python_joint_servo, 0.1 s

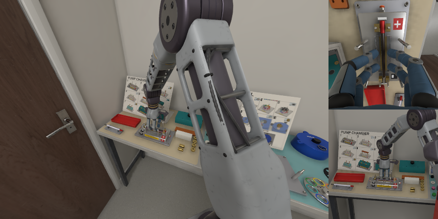R joints -6 32 105 0 42 -134, 822 53 65, 0 0 -100, -76 65 0, 17, tips 18 -17 146, 18 16 147, -18 17 147, -18 -17 147. Torso joints 410. Base. Head -18 33. Camera 297 162 541, 80 -26 -54, -31 -95 0
arm.servo_j([-0.100, 0.561, 1.841, -0.005, 0.737, -2.337])
arm.gripper.move(0.017)
arm.move_thumb(0.018, -0.017, 0.146)
arm.move_index(0.018, 0.016, 0.147)
arm.move_middle(-0.018, 0.017, 0.147)
arm.move_ring(-0.018, -0.017, 0.147)
torso.move(0.410)
base.move(0.000, 0.000, 0.000)
head.move(-0.319, 0.574)

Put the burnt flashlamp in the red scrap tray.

arm.servo_j([-0.099, 0.569, 1.846, -0.005, 0.721, -2.335])
arm.gripper.move(0.008)
arm.move_thumb(0.018, -0.013, 0.146)
arm.move_index(0.018, 0.010, 0.147)
arm.move_middle(-0.018, 0.012, 0.147)
arm.move_ring(-0.018, -0.012, 0.147)
head.move(-0.316, 0.574)
